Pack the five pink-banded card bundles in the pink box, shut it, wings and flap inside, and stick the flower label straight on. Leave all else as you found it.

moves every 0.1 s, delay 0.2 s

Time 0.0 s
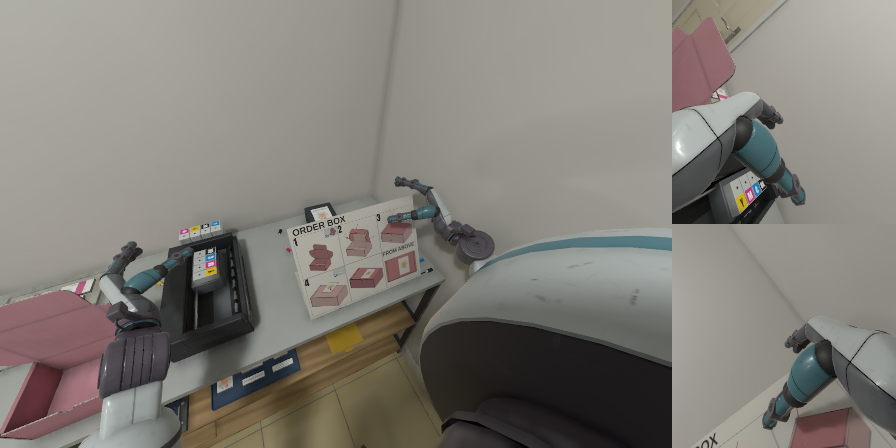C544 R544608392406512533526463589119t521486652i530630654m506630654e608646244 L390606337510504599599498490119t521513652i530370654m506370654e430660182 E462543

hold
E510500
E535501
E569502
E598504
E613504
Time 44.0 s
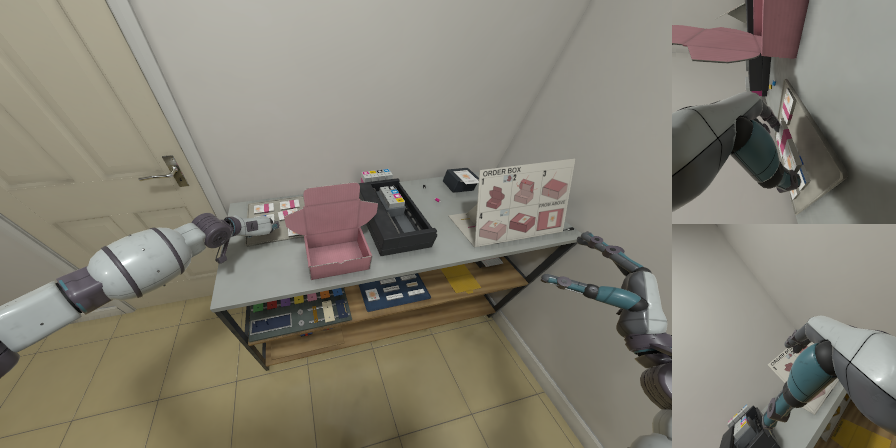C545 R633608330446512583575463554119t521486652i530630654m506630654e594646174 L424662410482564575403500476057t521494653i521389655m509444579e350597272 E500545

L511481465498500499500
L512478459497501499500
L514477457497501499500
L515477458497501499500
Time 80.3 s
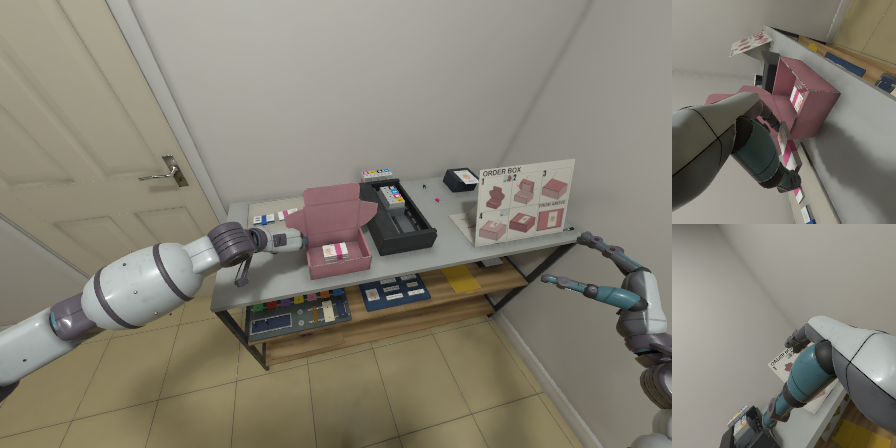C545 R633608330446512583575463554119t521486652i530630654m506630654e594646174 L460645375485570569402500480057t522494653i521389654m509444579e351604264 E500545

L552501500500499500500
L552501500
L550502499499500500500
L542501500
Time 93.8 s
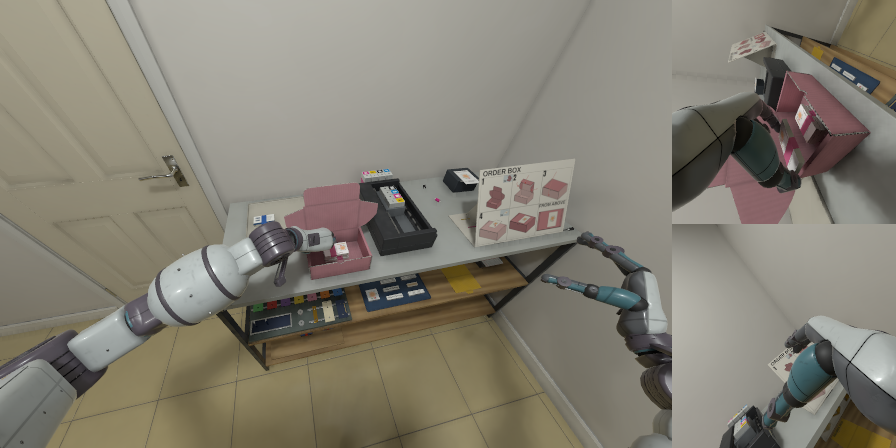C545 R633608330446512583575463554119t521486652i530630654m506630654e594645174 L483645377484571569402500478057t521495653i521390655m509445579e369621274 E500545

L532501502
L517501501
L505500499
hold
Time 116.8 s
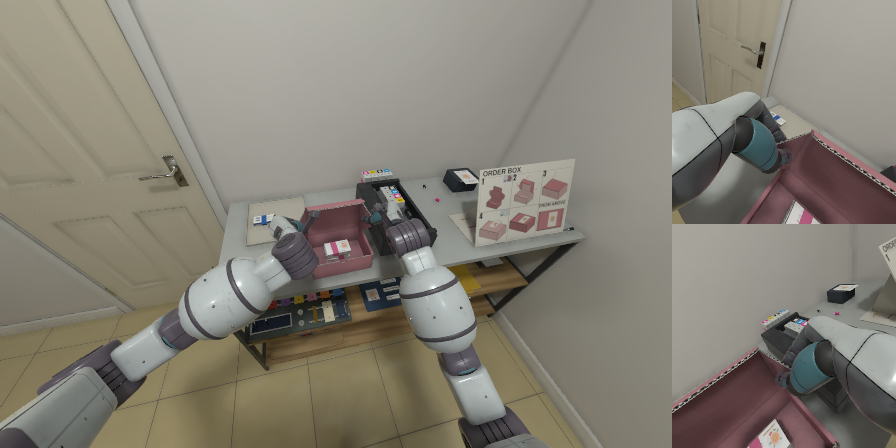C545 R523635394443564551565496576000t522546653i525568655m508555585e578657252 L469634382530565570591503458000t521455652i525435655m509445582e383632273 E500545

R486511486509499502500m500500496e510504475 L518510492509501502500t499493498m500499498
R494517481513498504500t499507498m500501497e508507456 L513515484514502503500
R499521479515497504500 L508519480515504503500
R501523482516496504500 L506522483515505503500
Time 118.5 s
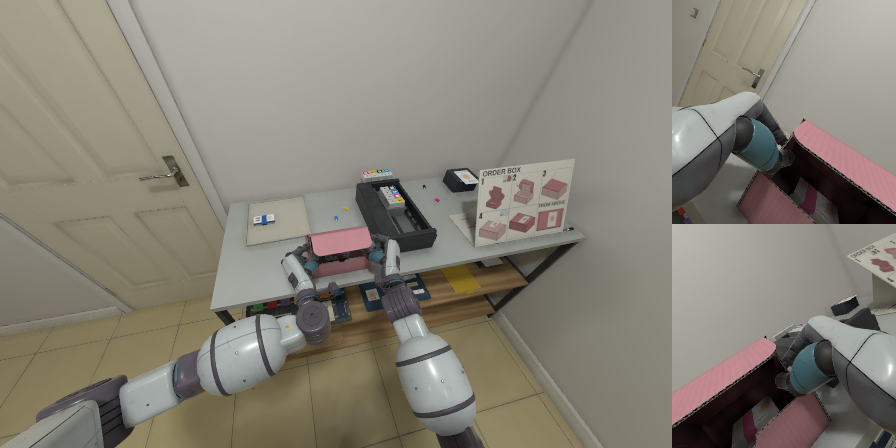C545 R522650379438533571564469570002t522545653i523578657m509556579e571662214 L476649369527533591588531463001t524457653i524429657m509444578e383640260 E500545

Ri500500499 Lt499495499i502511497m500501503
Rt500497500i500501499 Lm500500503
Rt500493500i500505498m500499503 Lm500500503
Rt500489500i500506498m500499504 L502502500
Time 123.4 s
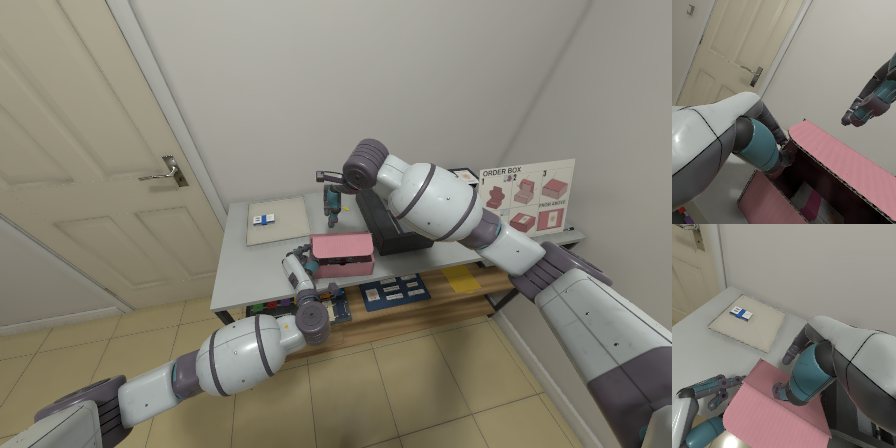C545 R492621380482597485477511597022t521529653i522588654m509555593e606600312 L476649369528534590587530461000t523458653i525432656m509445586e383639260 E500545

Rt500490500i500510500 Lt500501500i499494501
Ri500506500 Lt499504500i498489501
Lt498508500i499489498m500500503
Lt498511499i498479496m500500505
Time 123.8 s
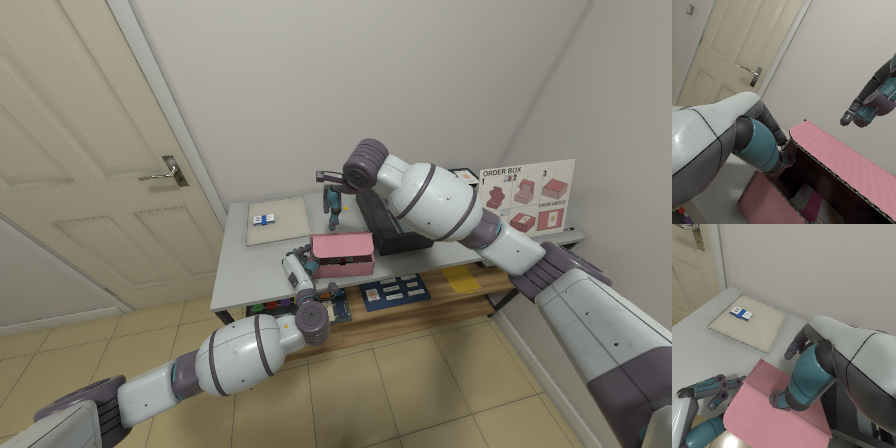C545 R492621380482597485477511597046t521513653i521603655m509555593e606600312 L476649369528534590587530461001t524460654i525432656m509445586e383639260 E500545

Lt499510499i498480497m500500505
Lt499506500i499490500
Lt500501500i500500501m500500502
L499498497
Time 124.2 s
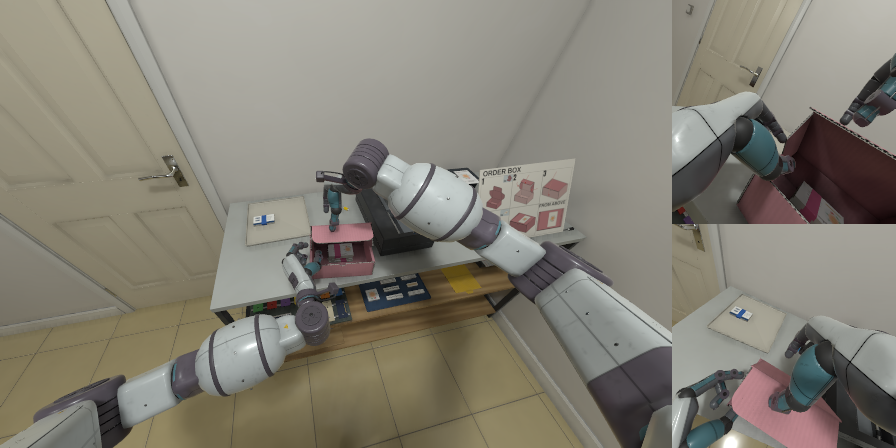C545 R492621380482597485477511597050t521510653i521606654m509555593e606600312 L476649368528534590587531461020t522470653i523414653m509445591e383639260 E500545

L498496492t500497500i500503500
L498493482m500500501e494498493
L497490473e491497489
L490488470e484494485
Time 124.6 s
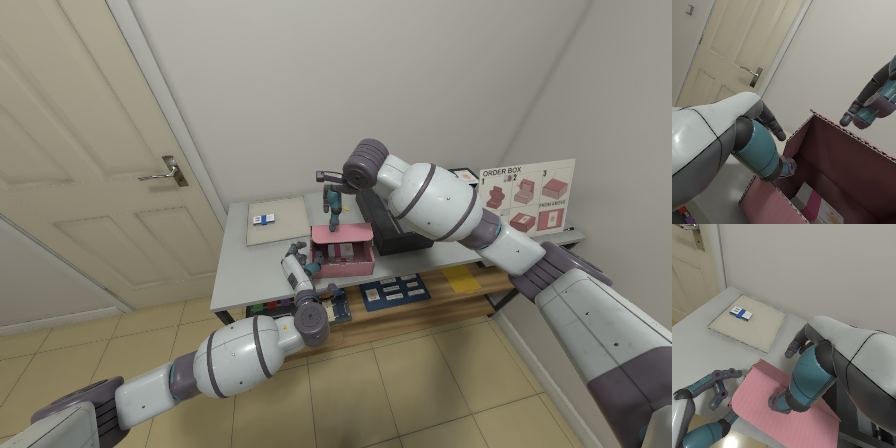C545 R492621380482597485477511597050t521510653i521606654m509555593e606600312 L476648367529534590587530461021t522471653i523414654m509445592e382639259 E500545

L480489475e477490484
L465491491e468480487
L454493508500501500500e461470490
L458495520497506501500e457461496
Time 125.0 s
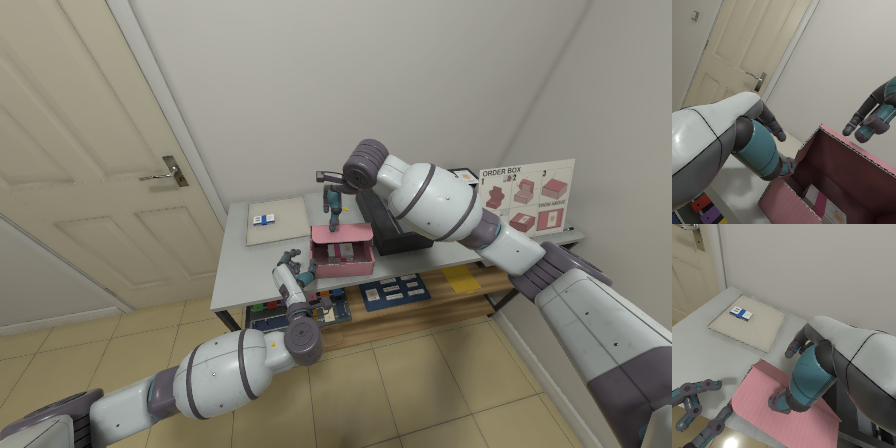C545 R492621380482597485477511597050t521510653i521606654m509555593e606600312 L471643355528534590587530461019t522470653i523414655m509446593e375636253 E500545

L470498526495512502500e460458502
L486499527494515503500e468462507
L499500527493517503500e477467511
L506500526493518503500e483471513
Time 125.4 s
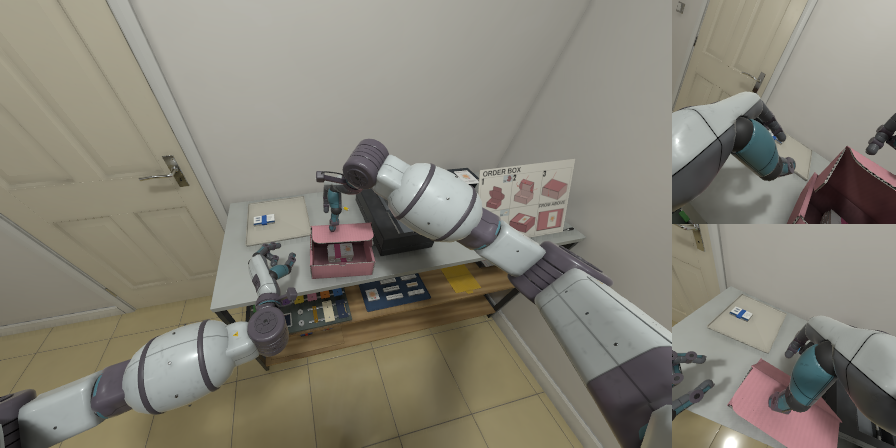C545 R492621380482597485477511597050t521510653i521606654m509555593e606600312 L456642361534536587584530455019t522470653i523414655m509446593e358621251 E500545

L508501526493518503500e486473514
L508502526492518503500e489474516
L507501526492518503500e490474518
L508501526493518503500e493475520
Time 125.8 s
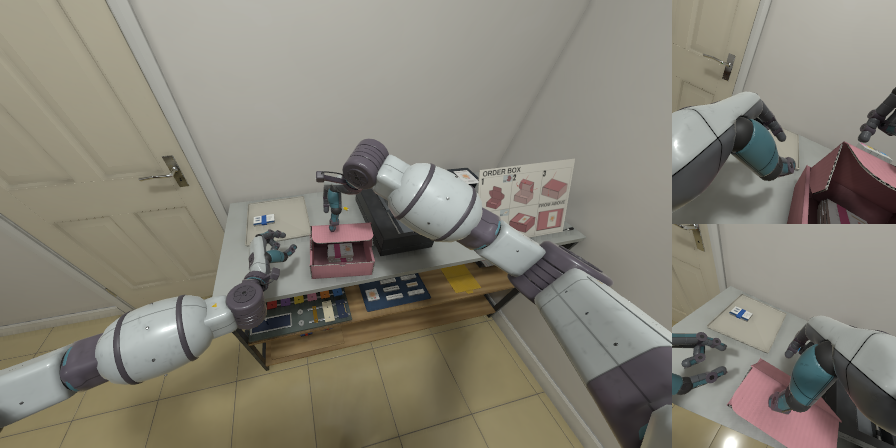C545 R492621380482597485477511597050t521510653i521606654m509555593e606600312 L457642373554547570566528430019t522470653i523414655m509446593e350609256 E500545

L508501526493518503500e495475523
L509500527493518503500e498473527
L509502526492518503500e500472530
L508500525493516503500e503473530
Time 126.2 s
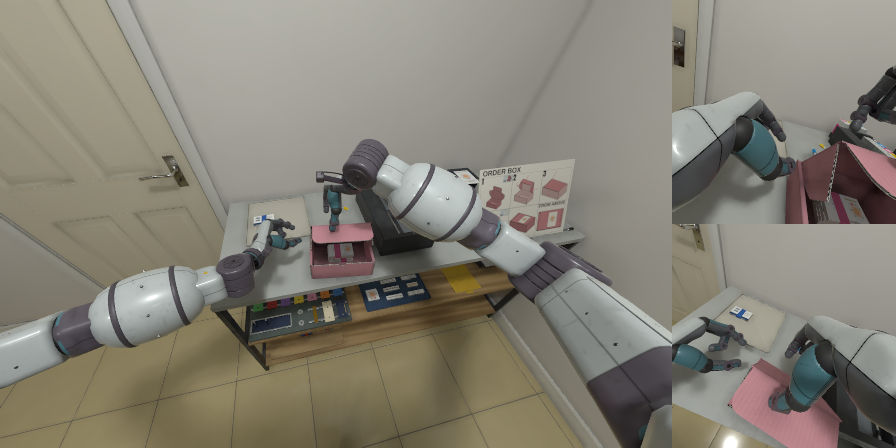C545 R492621380482597485477511597050t521510653i521606654m509555593e606600312 L461643383567556549545522413019t522470653i523414655m509446593e348599265 E500545

L507501522494514503500
L508500519495513502500
R500500500 L507500517495512502500
L506501517495511502500
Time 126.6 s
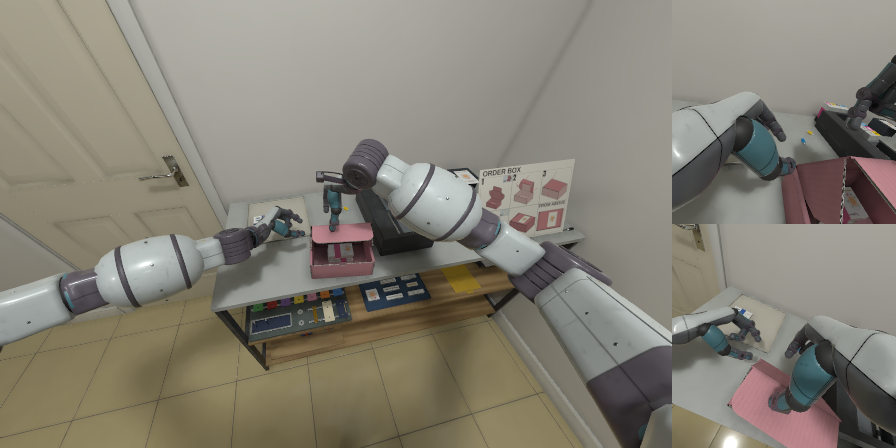C545 R492621380482597485477511597050t521510653i521606654m509555593e606600312 L465645393574562526522515404019t522470653i523414655m509446593e349588277 E500545

L506500516496510502500
L506501515496510502500
L506501515496510502500
L506500516496510503500
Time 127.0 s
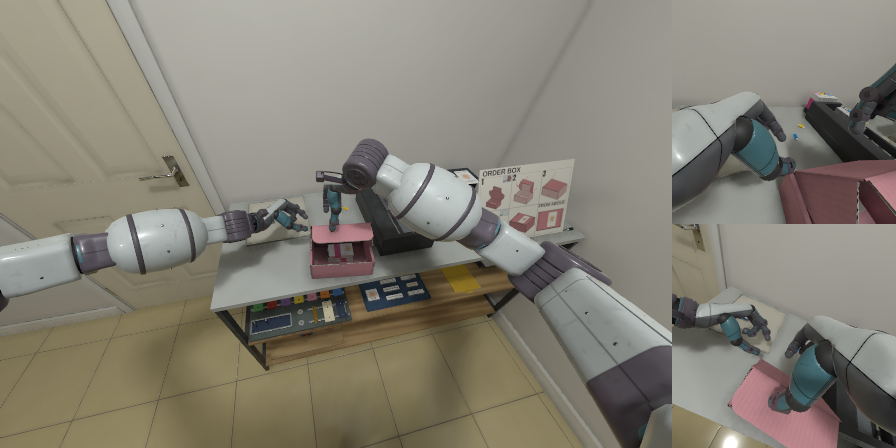C545 R492621380482597485477511597050t521510653i521606654m509555593e606600312 L468645399575565510506509401019t522470653i523414655m509446593e352573291 E500545

L505501516496510503500
L505500517496510503500e535455537
L505501514496509503500e533466530
L503500507e521479518
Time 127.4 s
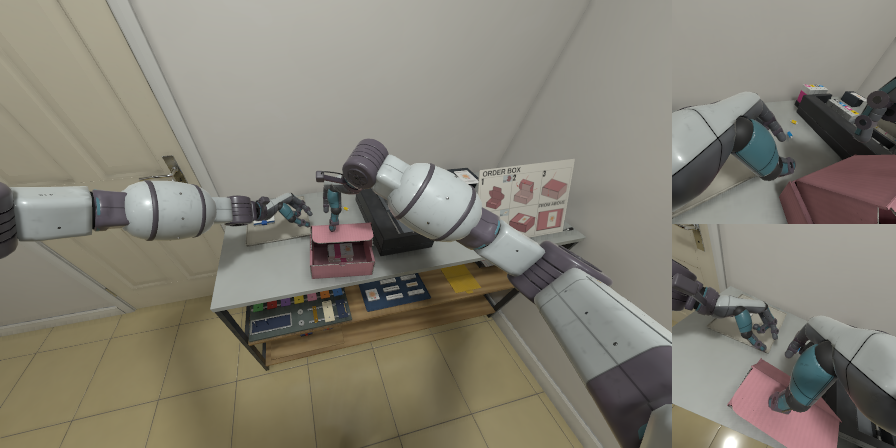C545 R492621380482597485477511597050t521510653i521606654m509555593e606600312 L470646405574567495491504401019t522470653i523414655m509446593e363553308 E500545

hold
hold
hold
hold
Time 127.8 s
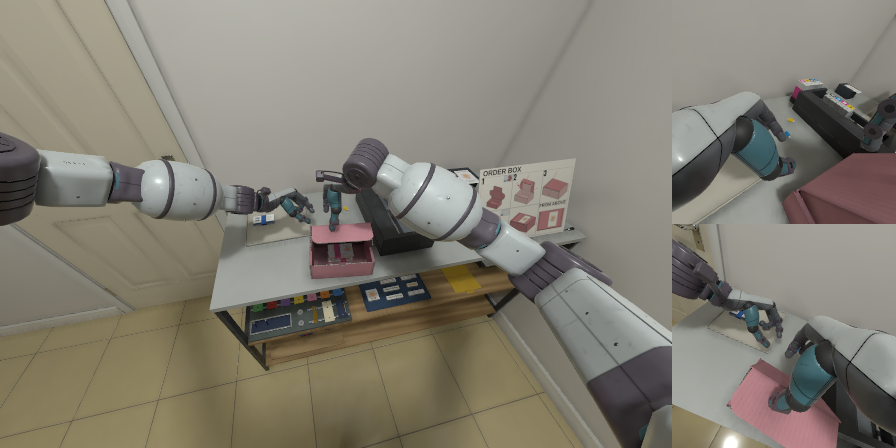C545 R491621380482597485477511597050t521510653i521606654m509555593e606600312 L471645408572568487483500402019t522470653i523414655m509446593e372544316 E500545

hold
R501501501 L501501501
R500501501
hold
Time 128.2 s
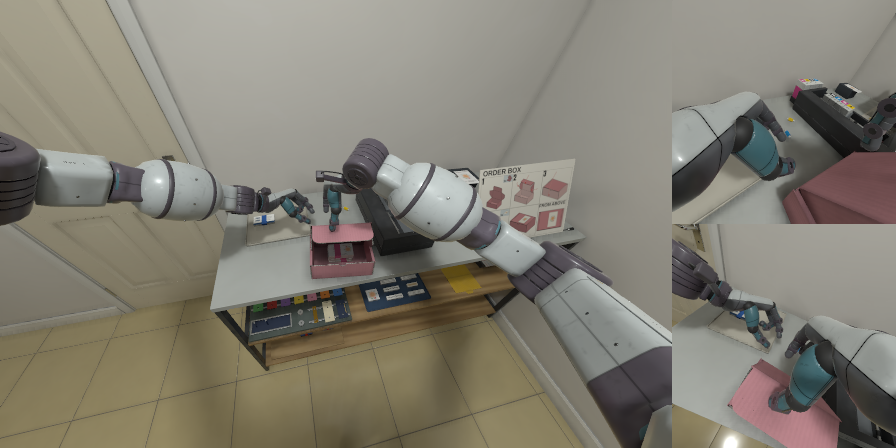C545 R492621380482597485477511597050t521510653i521606654m509555593e606600312 L471645408572568487483500402019t522470653i523414655m509446593e372544316 E500545

hold
hold
R506500496500505501500 L510510500
R512501492500510501500 L521520499
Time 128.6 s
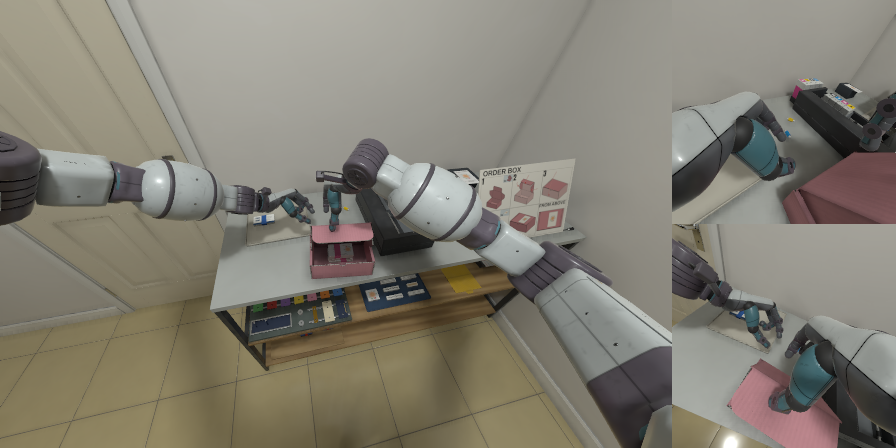C545 R492621380482597485477511597050t521510653i521606654m509555593e606600312 L471645408572568487483500402019t522470653i523414655m509446593e372544316 E500545

R512506489500510500500 L528528497
R509510488500508499500 L528526498
R505514489499504499500 L521520495
R501517491497501500500 L514512492
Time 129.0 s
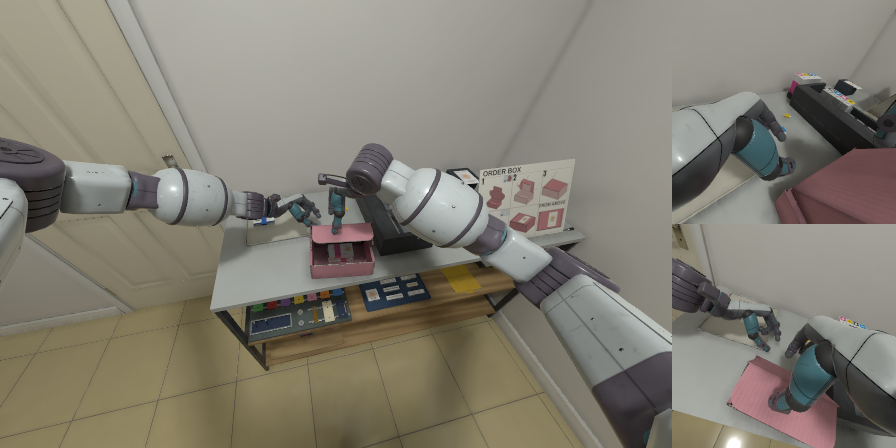C545 R495622377480597487487511599050t521510653i521606654m509555593e609602309 L479653408572568487482499402019t522470653i523414655m509446593e376551318 E500545

R499518496496500500500 L506505494
R499519500496500499500
R500520504495500499500
R500520506495500499500
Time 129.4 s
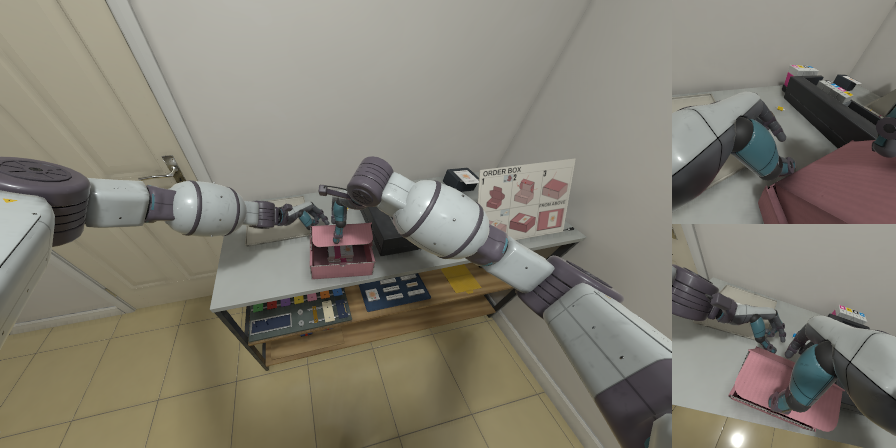C545 R496629373480597484491514599050t521510653i521606654m509555593e610605306 L486659405572568487483500402019t522469653i523414655m509446593e377559319 E500545

R500519507497500500500e497502500
R499518506500500500500m500500501 L500500500
R499516506504500500500
R500517504506500501500t500503500
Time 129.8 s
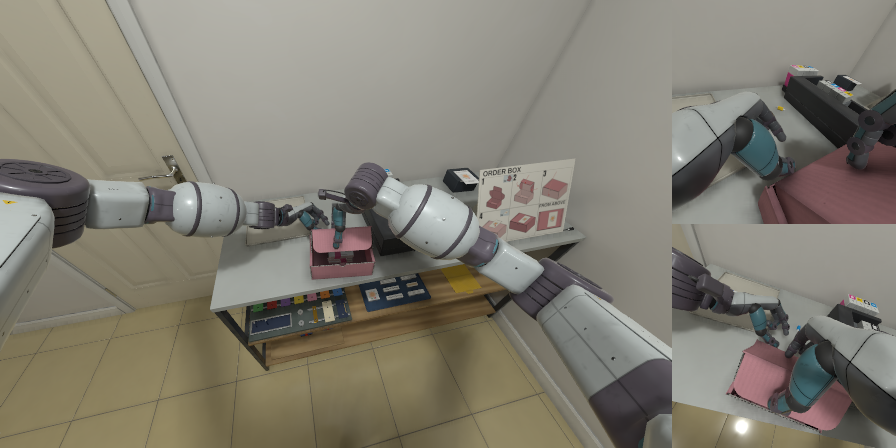C545 R496637375481596478491521597052t522507653i521606654m509555592e608607306 L486659405572568487483500402019t522469653i523414655m509446593e377559319 E500545

R500516501510500501500t500504500
R501516497514500501500
R501514494517501502500t499505500
R501513491518501502500t499506501
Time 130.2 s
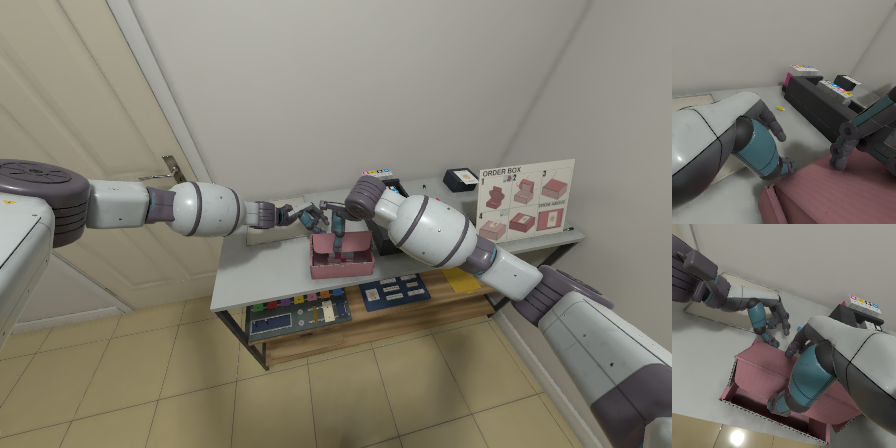C545 R496644377480597486491513599053t522507653i521606654m509555593e609610303 L486659406572568487483500402019t522469653i523414655m509446593e377559319 E500545

R501510489518500502500
R501507489517500501500t500506501e512513475
R500504493511500501500m500499499e508507485 Lt499500500
R500501497t500502500i500498500
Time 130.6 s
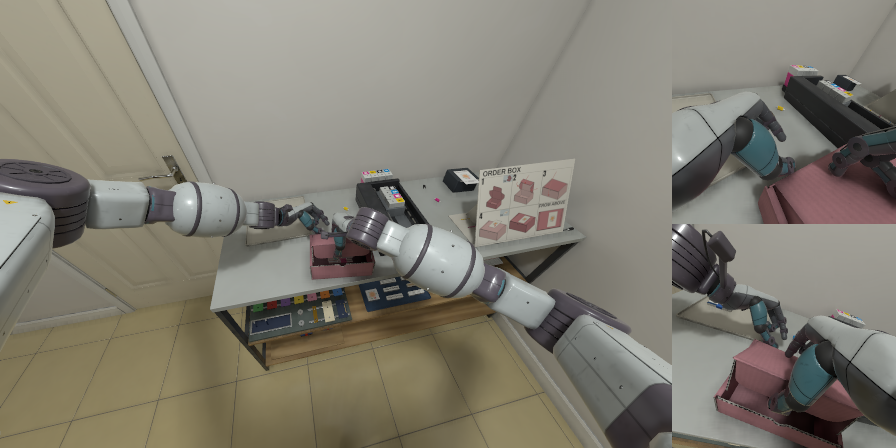C545 R496648375478597510491488599051t521509653i521607654m509555593e614617293 L486659405572568487483500402019t522469653i523414655m509446593e377559319 E500545

Rt500503499i500495500m500499498
Rt501507499i501492500m500499496
Rt500506500 Lt501500500
Rt500507500m500500496
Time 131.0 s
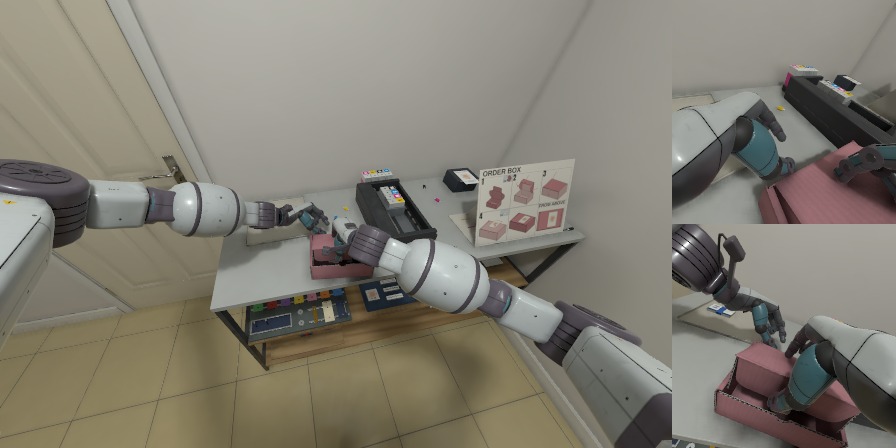C545 R496649373477595519491478597050t521509654i521605654m508555593e616618289 L486659406572568487483500402019t521469653i523414655m509446593e377559319 E500545

Rt500504500i500496500m500500496
Rt500503500i500497500m500500496 L500500499
Rt500502500i500498500
Rt500501500m500499500
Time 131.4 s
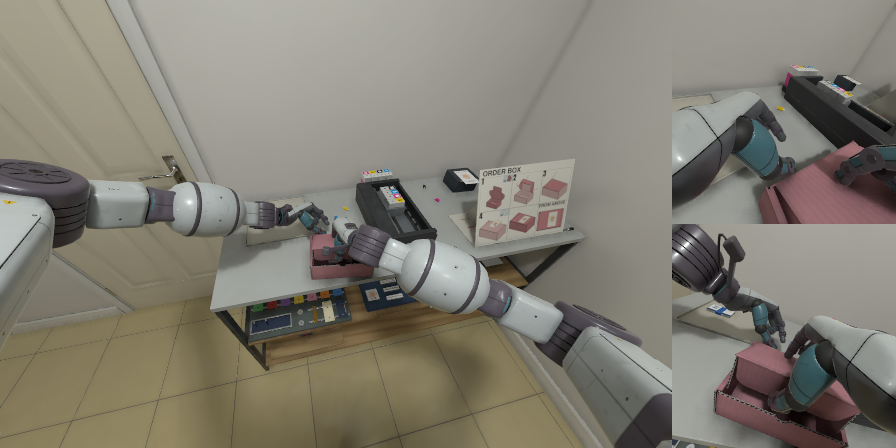C545 R496649373477595519491478597047t522511653i522603654m508555588e616619289 L486659406572568487483500402019t522469653i523414655m509446593e377559319 E500545

Ri500498500m500500502
Rt500501500m500500503
Ri500499500m500500503
Rm500500503
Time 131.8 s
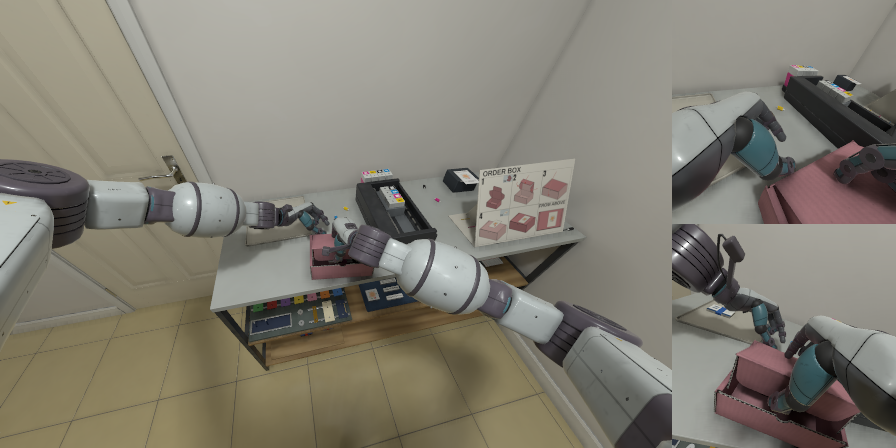C545 R496649373477595519491478597048t522510653i521604654m509554586e616619289 L486659405572568487483500402019t522469653i523414655m509446593e377559318 E500545

Rt500502500 Lt500501500i500499500
R500502498498500500500t500501500i500499500m500500501 Lt500502500
R500503495494500499500t500501500i500499500m500500499
R500505492491500499500t500499500i500499500
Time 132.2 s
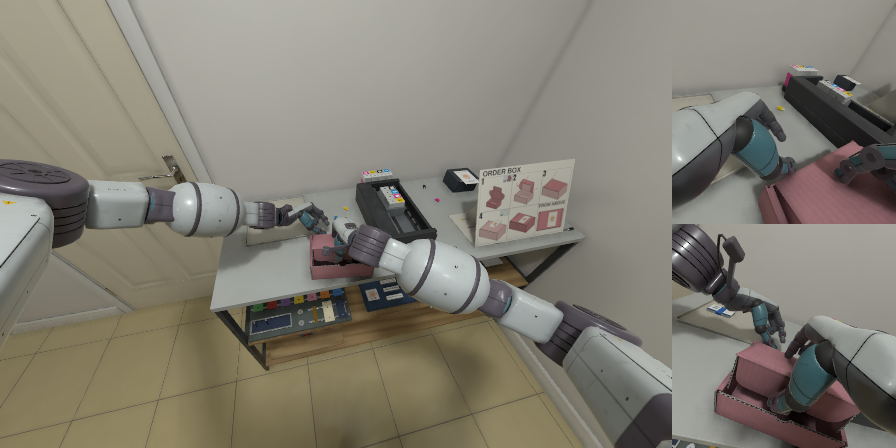C545 R496649373477595519491478597049t522509653i521604654m509554589e616619289 L486659405572568487483500402019t522469653i523414655m509446593e377559319 E500545

R501507490489501499500i500499500
R501510490489501499500 Lt500501500
R501511492490500499500t501500500i500495501
R501510493492500499500t500499500i500493501 L495496504
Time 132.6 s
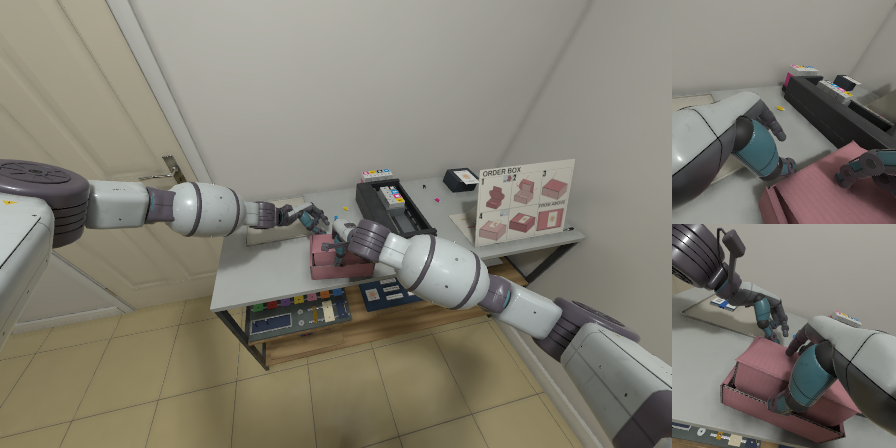C545 R496650371478597511491486599055t521507653i521611654m509554588e616617291 L486659405572568487483500402021t522471653i523413655m509445593e377559319 E500545

R501507495494500499500i500491501 L487490511500500499500
R500495495498500500500t500505500i501493501m500500505 L475481511
R500481495503500500500t500509500i501490501m500500502 L465474504
R500475505508500500500t500512500i501491500m500500497e504493503 L463473499
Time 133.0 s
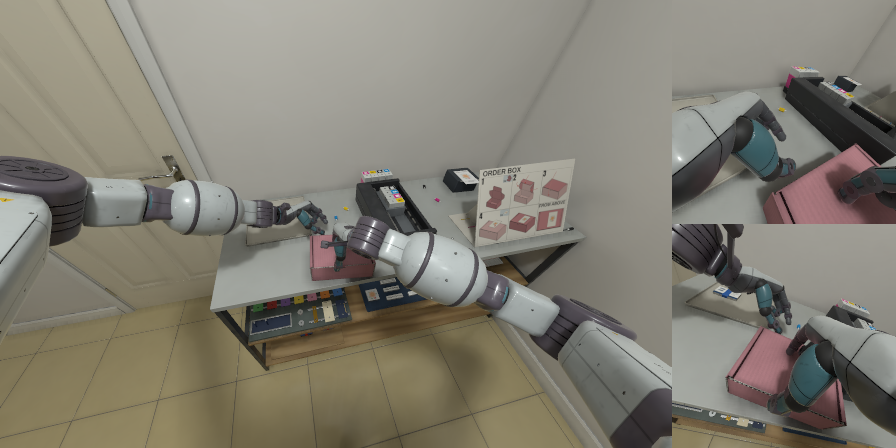C545 R497652367479598501492497600057t522506653i521613654m509554588e615617292 L484658406572568487483500402021t522471653i523413655m509445593e377557319 E500545

R498481518510500501500t500498500i500502500m500500502e501494505 L469477498
R498497522509500501500 L481488498
R499510518507500501500i499506500 L493496501
R500517510505500500500
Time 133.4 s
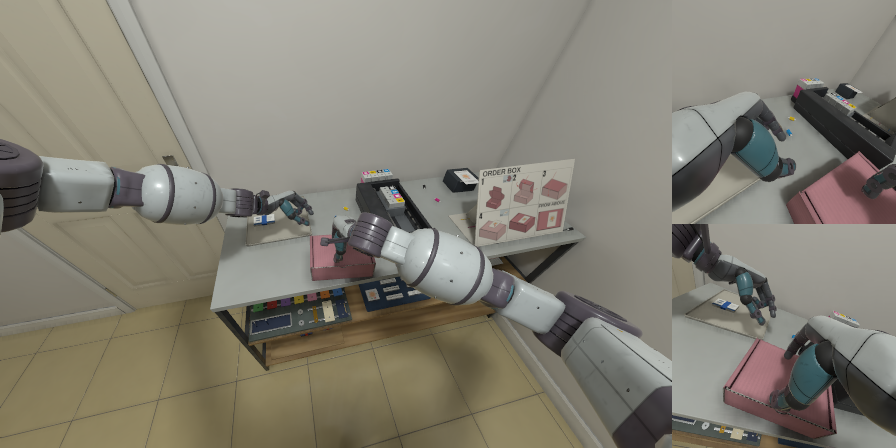C545 R497644371478597511491487599043t522515653i522602655m509554588e616615293 L469647408573568488483500401022t522471653i523413655m509445593e371545315 E500545

R501517504503500500500 L501499501
R500511500
hold
R499506499501500500500t499499500
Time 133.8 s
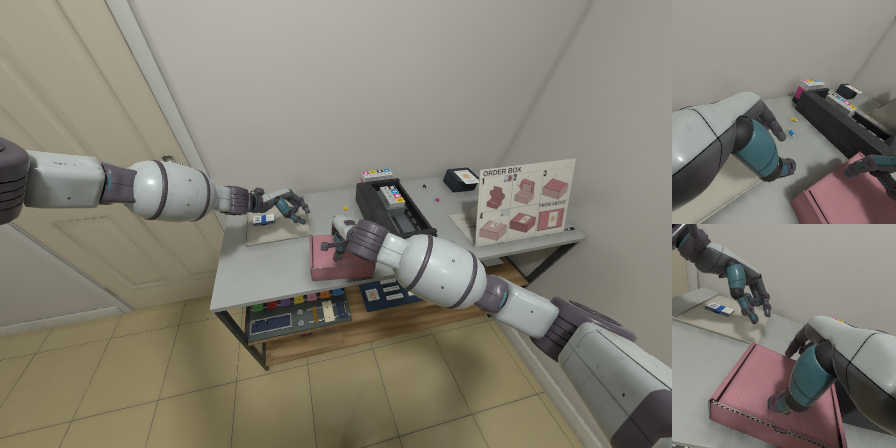C545 R496649375478596518491480598053t522508653i521608655m509554593e615618290 L467645408572568487483500401022t522471653i523413655m509445593e370543314 E500545

hold
Rt500497500
hold
hold
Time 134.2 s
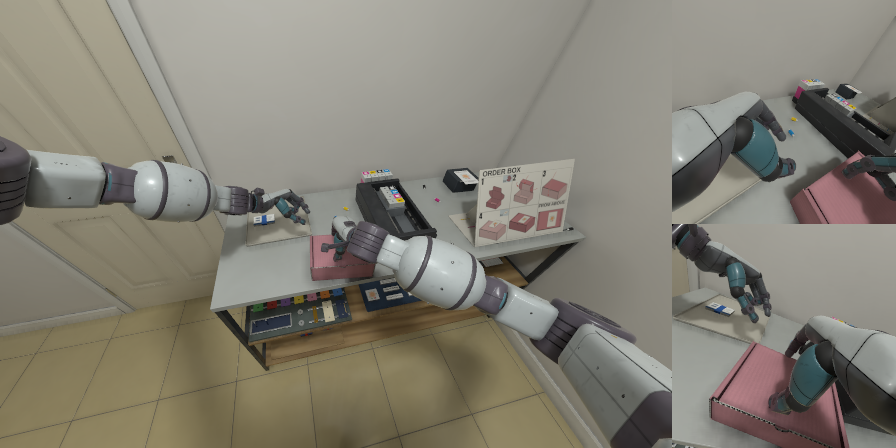C545 R496650376478596518491480598051t521509653i521608655m509554593e615618291 L467645408572568487483500402022t522471653i523413655m509445593e370543315 E500545

L499500502
Rt499496501
L500500501
hold
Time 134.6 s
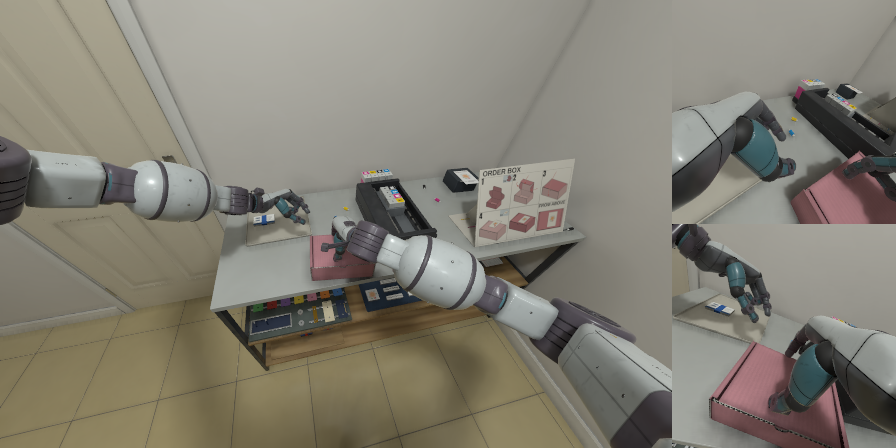C545 R496650376478596517491480598051t521509653i521608655m509554593e615618291 L467645408572568487483500402022t522471653i523413655m509445593e370543315 E500545

Rt500496500
R501504498
R506497493503500501500t500495499
R512490488506500501500
R519488482512500501500e525498475
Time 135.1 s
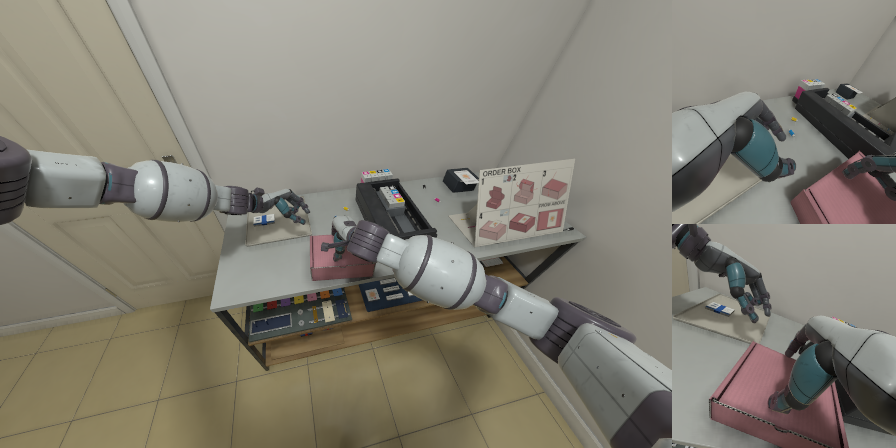C545 R496649375478596517491480598051t522510654i521608655m509554593e615618291 L467645408572568487483500402022t522471653i523413655m509445593e370543315 E500545

R524492478516500502500t500502500e530500463
R527498476518500502500e531503455
R527501478518500502500t500503500e528503453
R526508481517500502500e524503453
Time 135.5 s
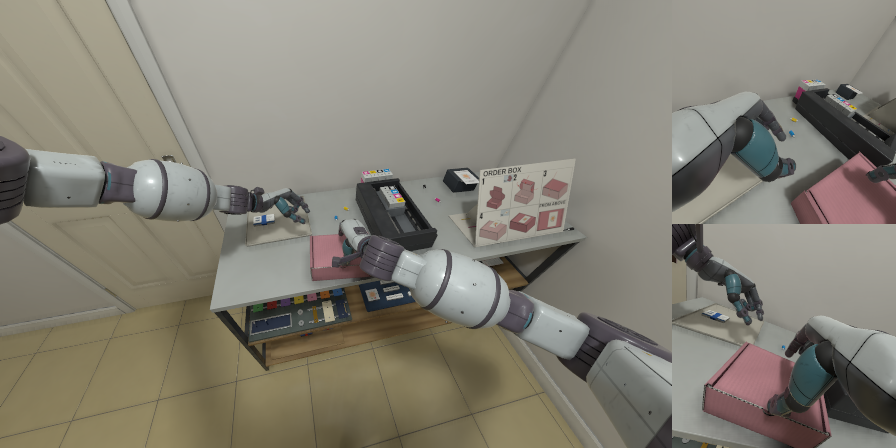C545 R504645369476592532492465593056t521505653i521608655m509554593e625618280 L467645408572568487483500402022t522471653i523413655m509445593e370543314 E500545

R524516486514500501500
R517524493508500500500
R510525502503500500500
R504518510
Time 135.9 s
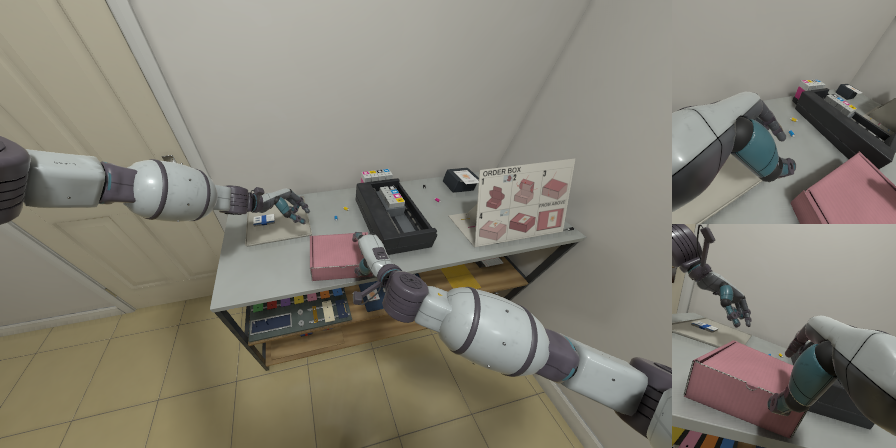C545 R515647362474581553493444582053t521508653i521608655m509554593e636619261 L467645408572568487483500402022t522471653i523413655m509445593e370543314 E500545

R501508513
R499502514
R499500513e497498509
R499500513e497498510
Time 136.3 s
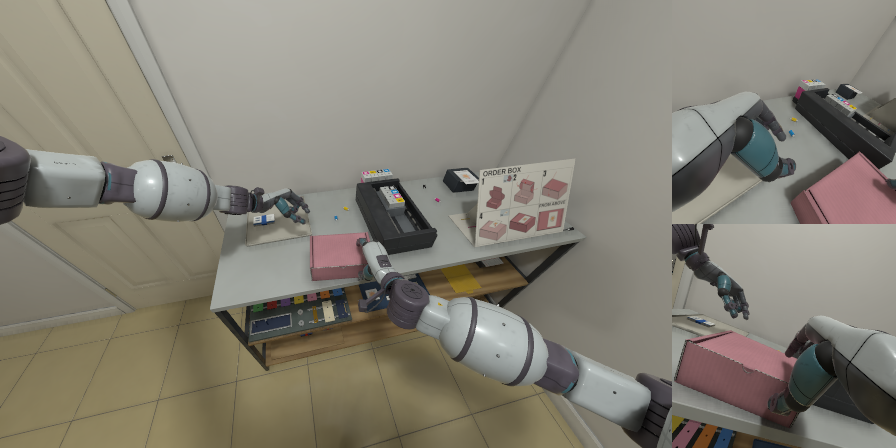C545 R517654365474579555493442581053t521508653i521608655m509554593e635621258 L467645408572568487483500402022t522471653i523413655m509445593e370543314 E500545

R499500511
R500498503
R501492494501499501500
R503486483502498501500
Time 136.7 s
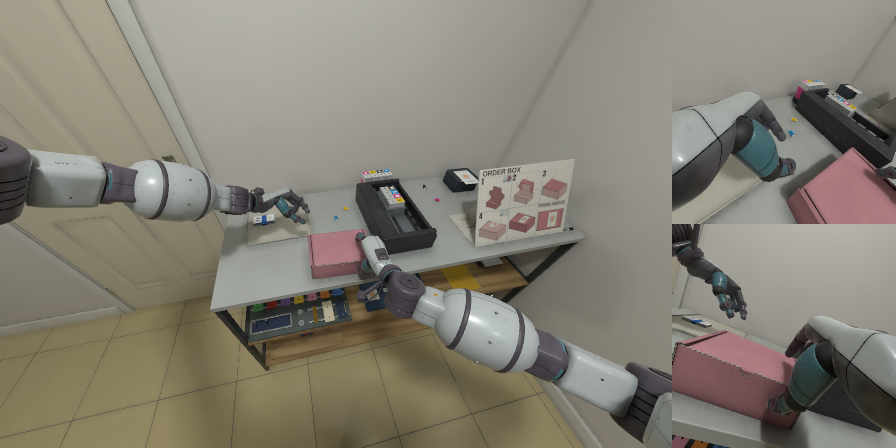C545 R517655370474580555493442581053t521507653i521608655m509554593e633621262 L467646408572568487483500402022t522471653i523413655m509445593e370543315 E500545

R505481476504496502500
R508476480508492504500e522483480
R509475486511489505500e523481478
R509474491512488506500
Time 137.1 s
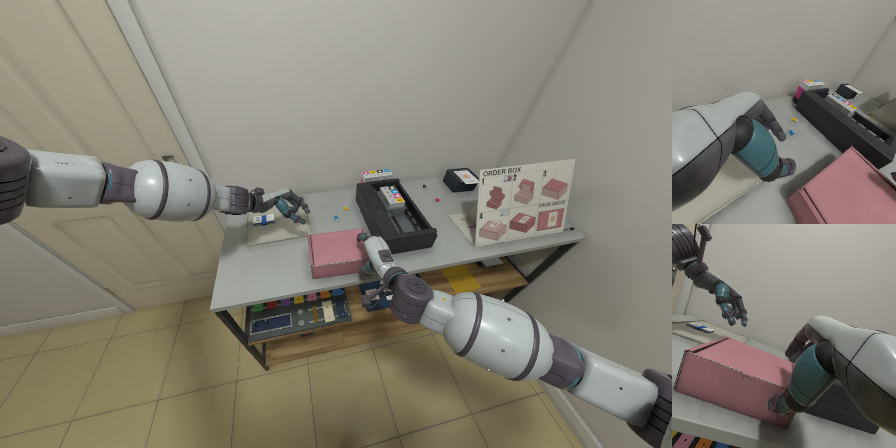C545 R517650366472578556492440580053t521507653i521608655m509554593e638618257 L467645408572568487483500402022t522471653i523413655m509445593e370543314 E500545

R509474492512487506500
R509474492512487506500
R508476492512488506500e504504469
R506482494509491505500e498511472
